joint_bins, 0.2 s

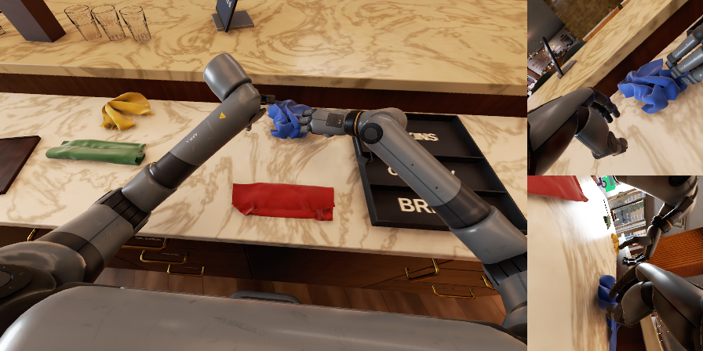R joints 24 48 -29 111 76 -40 -63, 618 -99 47, 61 23 -76, 0 96 29, 13, tips 17 33 123, 25 63 124, 6 63 125, -14 64 121. L joints 36 25 -33 108 18 -91 43, 610 85 81, 1 0 -100, -100 9 -1, 40, tips 17 -19 123, 26 -75 125, 6 -75 125, -15 -75 121. Torso joints 688. Base. Head 5 56. Camera 121 6 511, 56 5 -83, 8 -100 0

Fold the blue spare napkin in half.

132 124 125 120 130 129 122 45 128 128 128 128 129 128 128 128 128 128 128 128 128 128 128 128 128 128 128 105 128 128 128 128 128 128 128 128 128 128 128 128 128 128 128 128 128 128
